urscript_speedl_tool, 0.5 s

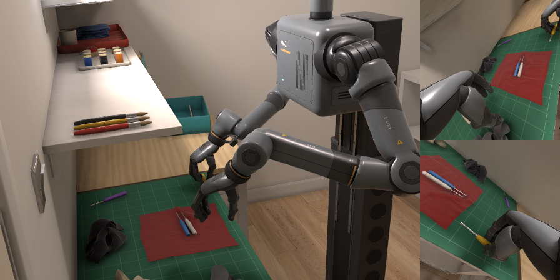R -64 753 1486, 3 100 1, -98 3 -20, 9, tips 17 33 124, 25 59 125, 6 59 124, -13 55 121. L -15 637 1056, 0 100 0, 94 0 -34, 50, tips 17 -13 124, 27 -80 125, 6 -80 125, -16 -80 121. Base. Camera 1581, -2 38 93, 100 6 0

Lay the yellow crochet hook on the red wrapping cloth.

speedl(in_tool([0.093, 0.026, -0.010, -0.12, 0.01, -0.05]), a=5) # right
rq_move(255) # right
set_thumb([0.000, 0.000, 0.000]) # right
set_index([0.000, 0.000, 0.000]) # right
set_middle([0.000, 0.000, 0.000]) # right
set_ring([0.000, 0.000, 0.000]) # right
speedl(in_tool([0.000, 0.000, 0.000, 0.00, 0.00, 0.00]), a=5) # left
rq_move(123) # left
set_thumb([0.000, 0.000, 0.000]) # left
set_index([0.000, 0.000, 0.000]) # left
set_middle([0.000, 0.000, 0.000]) # left
set_ring([0.000, 0.000, 0.000]) # left
set_base([0.000, 0.000, 0.000])
